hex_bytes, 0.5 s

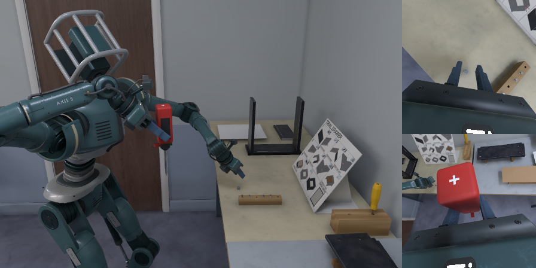R -110 370 952, 69 70 19, 27 0 -96, 42. L 165 748 1423, 49 78 39, 61 1 -79, 33. Base. Camera 829, 0 36 93, 100 1 0

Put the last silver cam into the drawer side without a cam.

800800800800800800B597217F98FD89880C744B41800800800
